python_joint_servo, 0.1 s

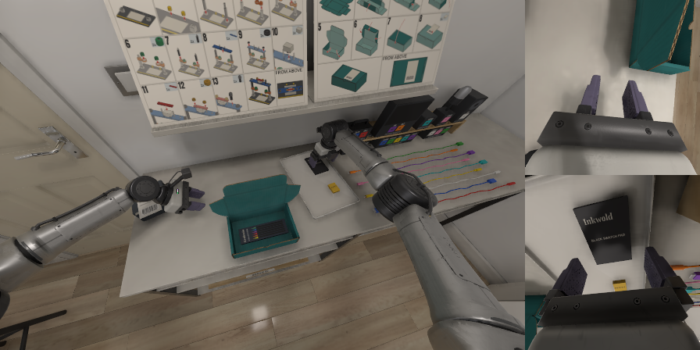R joints 67 33 -63 42 67 -85 -1, 676 -409 61, 0 -1 -100, 12 -99 1, 92. L joints 79 43 -97 89 123 -47 -63, 562 128 123, 0 -71 -71, -100 0 0, 38. Torso joints 391. Base. Head -14 54. Camera 231 -17 671, 57 -14 -81, -24 -97 0
right.servo_j([1.175, 0.568, -1.100, 0.730, 1.162, -1.481, -0.015])
right.gripper.move(0.092)
left.servo_j([1.387, 0.742, -1.700, 1.561, 2.142, -0.815, -1.095])
left.gripper.move(0.038)
torso.move(0.391)
base.move(0.000, 0.000, 0.000)
head.move(-0.243, 0.944)

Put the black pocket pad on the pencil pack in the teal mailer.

right.servo_j([1.161, 0.557, -1.100, 0.715, 1.158, -1.462, -0.027])
left.servo_j([1.388, 0.744, -1.700, 1.562, 2.142, -0.815, -1.095])
